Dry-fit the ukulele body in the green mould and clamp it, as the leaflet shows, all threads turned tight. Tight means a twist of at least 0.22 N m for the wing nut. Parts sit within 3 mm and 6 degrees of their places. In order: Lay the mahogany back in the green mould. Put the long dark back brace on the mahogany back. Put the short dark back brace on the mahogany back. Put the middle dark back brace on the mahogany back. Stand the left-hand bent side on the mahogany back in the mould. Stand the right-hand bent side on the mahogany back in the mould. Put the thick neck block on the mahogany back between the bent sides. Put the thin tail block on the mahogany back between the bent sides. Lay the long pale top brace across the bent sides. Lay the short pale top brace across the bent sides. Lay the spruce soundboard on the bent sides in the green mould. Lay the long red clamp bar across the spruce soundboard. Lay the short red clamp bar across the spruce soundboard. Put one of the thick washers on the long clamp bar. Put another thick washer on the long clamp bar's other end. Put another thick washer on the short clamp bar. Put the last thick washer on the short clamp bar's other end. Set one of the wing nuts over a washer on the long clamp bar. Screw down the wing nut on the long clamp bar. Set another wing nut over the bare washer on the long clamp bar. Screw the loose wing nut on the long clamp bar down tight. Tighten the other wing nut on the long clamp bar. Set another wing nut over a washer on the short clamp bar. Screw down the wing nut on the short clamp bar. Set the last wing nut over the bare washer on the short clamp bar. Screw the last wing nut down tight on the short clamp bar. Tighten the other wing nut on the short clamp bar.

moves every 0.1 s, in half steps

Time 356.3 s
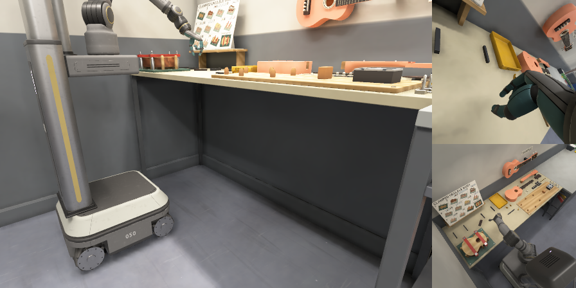C519 R478499598499600498598500479013t513522605i513557605m505537562e389409581

R629524432501506498500t500498500
R629524432503506499500
R629524432503506499500
R630524430
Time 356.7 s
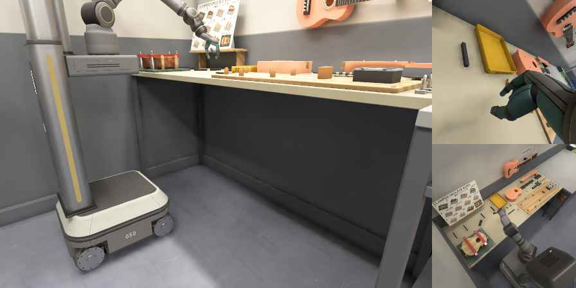C519 R496503589499600499597500476015t513520605i513559606m505537563e407415580

R629524432501506498500
R625522434
R608520442503504499500
R586516452503504499500
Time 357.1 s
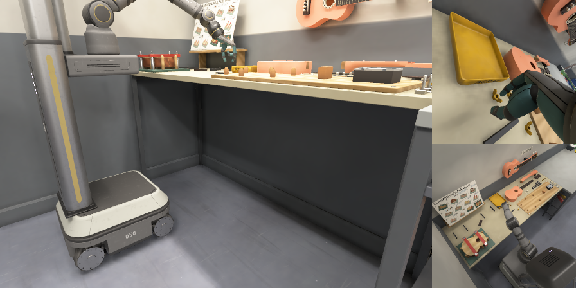C519 R518507577499600499596501473015t513520605i513559606m505537563e423425573

R554510470
hold
hold
hold
